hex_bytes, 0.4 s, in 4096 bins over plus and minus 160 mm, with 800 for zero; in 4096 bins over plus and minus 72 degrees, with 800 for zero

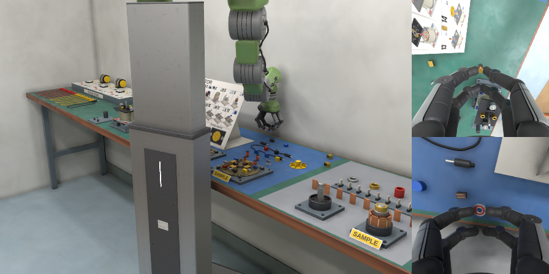R 289 596 1967, 0 100 1, -78 0 63, 16, tips 19 -16 131, 18 16 130, -18 10 128, -18 -11 128. L -256 466 2098, 0 100 0, -65 0 -76, 4, tips 19 10 146, 18 -10 146, -18 -4 145, -18 6 145. Base. Camera 641, 0 30 95, 100 2 0

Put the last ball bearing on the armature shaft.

A2A50971A8057FD8ACFD98008008008008008008008008008008008008058037FD800800800FFF800800800800800800800800800800800800800800800
